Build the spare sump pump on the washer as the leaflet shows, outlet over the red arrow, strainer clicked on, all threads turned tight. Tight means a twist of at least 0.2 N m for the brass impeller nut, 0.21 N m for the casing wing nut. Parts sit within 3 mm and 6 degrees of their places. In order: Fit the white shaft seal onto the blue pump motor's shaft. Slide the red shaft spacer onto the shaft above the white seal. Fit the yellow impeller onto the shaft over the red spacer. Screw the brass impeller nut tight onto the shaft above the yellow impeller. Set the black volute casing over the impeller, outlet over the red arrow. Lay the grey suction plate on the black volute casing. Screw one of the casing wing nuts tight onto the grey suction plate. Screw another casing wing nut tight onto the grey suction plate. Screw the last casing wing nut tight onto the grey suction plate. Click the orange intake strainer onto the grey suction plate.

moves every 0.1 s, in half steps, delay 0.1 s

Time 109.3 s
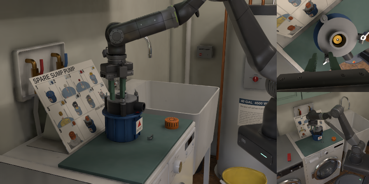C516 R478588543499600500580501559032e562490534

R526500467501488498500
R515498464500488500500
R504498469498486499500
R493500475498486499500
R482500480500488500500
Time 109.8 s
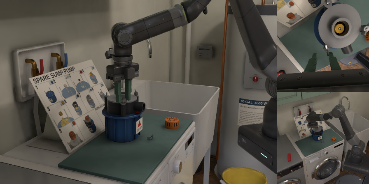C516 R483588536500600500573500569032e565488531

R475500490500488500500
R472498502500488500500
R474498516499488502500
R478498524499486502500
R487498530500486500500
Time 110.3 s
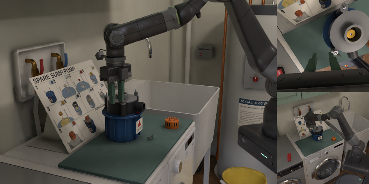C516 R476588534500600500564500577032e561492530

R497500529502488501500
R512498525502488501500
R522498520500488500500
R531498512500486500500
R536498501500486500500
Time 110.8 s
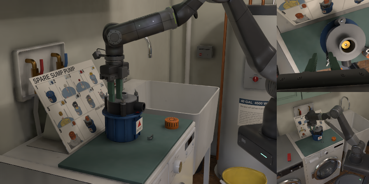C516 R476589541500600500555500584031e560491533

R537498489500488500500
R536498479500488500500
R528498471500488500500
R514500469501488498500
R502500472501488498500
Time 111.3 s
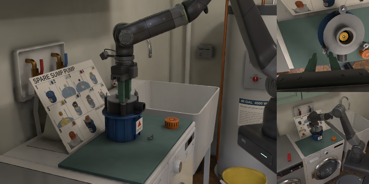C516 R484589538500600500544500590032e567487532

R491498474500486500500
R481498482499486502500
R472498491499488502500
R469500503500488500500
R469500513500488500500
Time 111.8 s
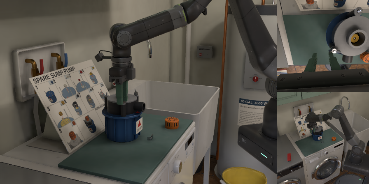C516 R481589533500600500533500594032e564489529

R478500521499486502500
R489498526499486502500
R501496527500488500500
R512498525500488500500
R525498520502488501500
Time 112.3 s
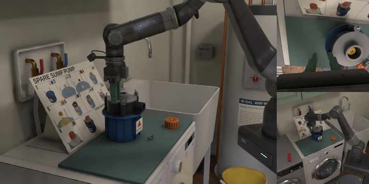C516 R476589537500600500521500598031e560492531

R534498514502488501500
R539498503500486500500
R541500494501486498500
R535498485500488500500
R525498478500488500500
